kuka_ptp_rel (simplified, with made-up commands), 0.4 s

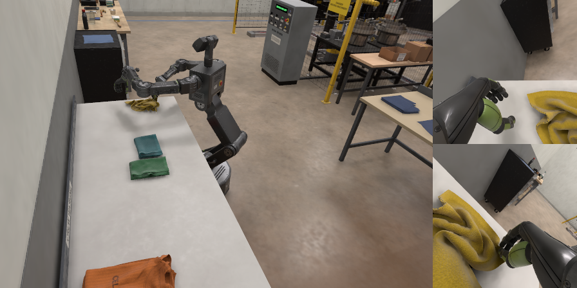R joints 83 -7 -98 86 50 -105 122, 457 91 874, 4 -2 -100, 86 -51 5, 0, tips 17 43 122, 21 59 125, 4 56 124, -13 54 122, -27 56 109. L joints 90 52 -86 87 71 -64 34, 599 285 963, -4 0 -100, -100 8 4, 44, tips 15 -17 124, 21 -76 125, 4 -77 125, -13 -77 121, -28 -79 109. Torso joints 387. Base. Camera -919 1856 2001, 33 -75 -58, -89 -45 8

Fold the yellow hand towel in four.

R: PTP_REL {A1 -0.18, A2 1.26, A3 0.66, A4 3.15, A5 -2.81, A6 0.11, A7 -3.64}
R: SET_thumb({thumb_x -0.1, thumb_y 1.6, thumb_z 0.3})
R: SET_index({index_x 0.1, index_y -2.3, index_z -0.2})
R: SET_middle({middle_x -0.2, middle_y -1.2, middle_z -0.2})
R: SET_ring({ring_x 0.0, ring_y -0.9, ring_z 0.0})
R: SET_little({little_x -0.1, little_y -1.0, little_z 0.0})
L: PTP_REL {A1 0.12, A2 0.01, A3 0.05, A4 -0.02, A5 0.10, A6 -0.12, A7 -0.07}
L: GRIP(44.3)
SET_torso({t1 -1.2})
